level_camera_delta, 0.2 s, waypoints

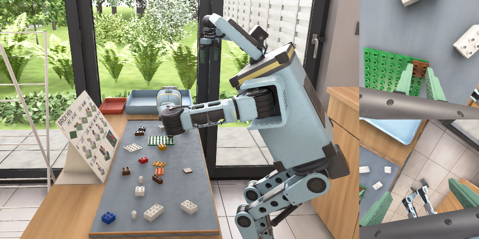R 170 335 1807, 0 100 0, 71 0 71, 110. L -47 644 1466, 0 100 0, 100 0 5, 25. Base. Camera 1446, 0 36 93, 100 0 0

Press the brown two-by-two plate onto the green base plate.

R500500500 L500500500500500500491 B500500500
